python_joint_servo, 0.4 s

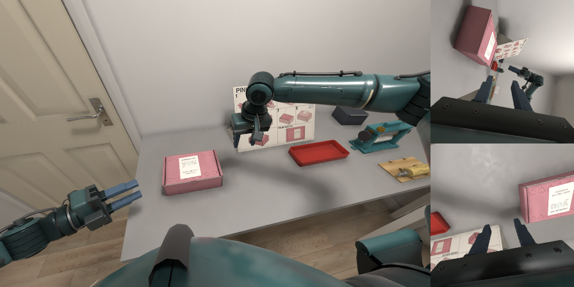R joints 98 47 -101 107 86 -79 61, 478 -192 188, 16 1 -99, 0 100 1, 50. L joints 9 75 -45 121 -2 23 -35, 379 157 162, 43 -89 -13, 7 -12 99, 40. Torso joints 470. Base. Head -11 43. Camera 110 -17 553, 72 -14 -68, -20 -98 0
right.servo_j([1.719, 0.813, -1.764, 1.863, 1.507, -1.371, 1.056])
right.gripper.move(0.050)
left.servo_j([0.159, 1.305, -0.783, 2.112, -0.038, 0.399, -0.614])
left.gripper.move(0.040)
torso.move(0.470)
base.move(0.000, 0.000, 0.000)
head.move(-0.199, 0.752)

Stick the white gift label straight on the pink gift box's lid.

right.servo_j([1.723, 0.840, -1.759, 1.868, 1.510, -1.375, 1.033])
left.servo_j([0.158, 1.305, -0.783, 2.114, -0.038, 0.397, -0.614])
